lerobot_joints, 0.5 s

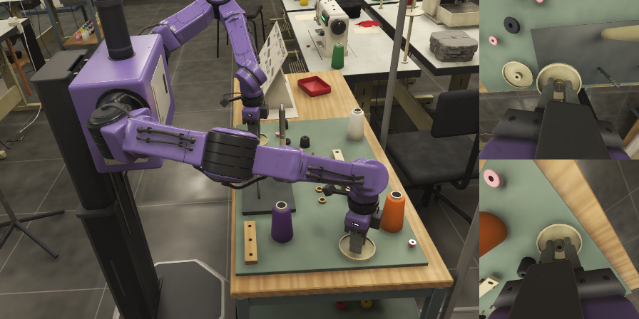R joints 99 37 50 69 91 72 -144, 598 -305 830, 0 0 -100, -52 -85 0, 23. L joints 116 37 55 126 76 75 -136, 374 110 907, -1 1 -100, -28 -96 0, 22. Torso joints 756. Base. Camera 343 -995 1589, -2 82 -57, 100 -3 -8
{"right_j1.pos": 98.9, "right_j2.pos": 36.8, "right_j3.pos": 50.0, "right_j4.pos": 69.3, "right_j5.pos": 90.9, "right_j6.pos": 72.1, "right_j7.pos": -144.1, "right_grip.pos": 24, "left_j1.pos": 116.2, "left_j2.pos": 36.5, "left_j3.pos": 54.5, "left_j4.pos": 125.8, "left_j5.pos": 76.5, "left_j6.pos": 74.6, "left_j7.pos": -136.3, "left_grip.pos": 24, "t1.pos": 756.0, "forward.pos": 0.0, "left.pos": 0.0, "turn_left.pos": 0.0}

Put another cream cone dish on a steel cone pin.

{"right_j1.pos": 98.8, "right_j2.pos": 36.9, "right_j3.pos": 50.0, "right_j4.pos": 69.2, "right_j5.pos": 91.0, "right_j6.pos": 72.0, "right_j7.pos": -144.2, "right_grip.pos": 0, "left_j1.pos": 109.1, "left_j2.pos": 33.4, "left_j3.pos": 50.8, "left_j4.pos": 122.7, "left_j5.pos": 70.3, "left_j6.pos": 68.3, "left_j7.pos": -131.1, "left_grip.pos": 0, "t1.pos": 756.0, "forward.pos": -0.1, "left.pos": 0.0, "turn_left.pos": 0.0}
